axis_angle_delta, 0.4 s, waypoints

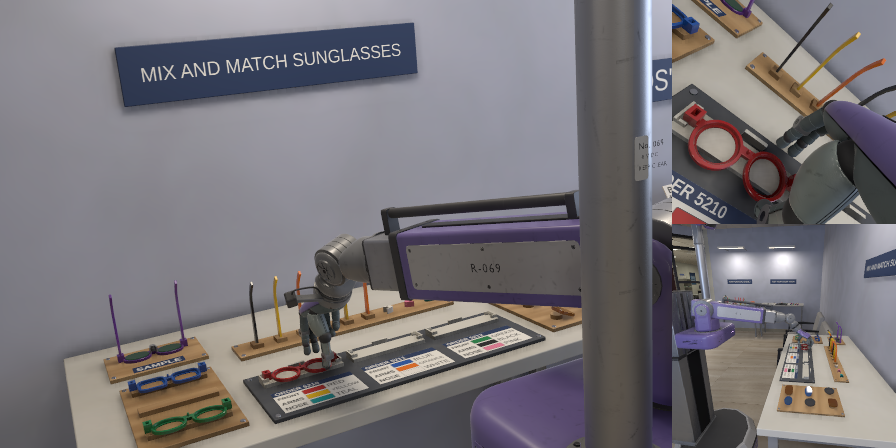R 658 183 31, 1 1 -100, 100 0 1, 56, tips 15 12 122, 24 83 123, 6 83 123, -9 32 76, -18 33 68. Base. Camera -443 560 534, 91 -36 -22, -39 -92 -10

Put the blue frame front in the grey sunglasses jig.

position: 2.7 5.9 2.9; gripper: 5.7; thumb: 0.0 0.0 0.0; index: 0.0 0.1 0.0; middle: 0.0 0.0 0.0; ring: 0.0 0.0 0.1; little: 0.1 0.0 0.3
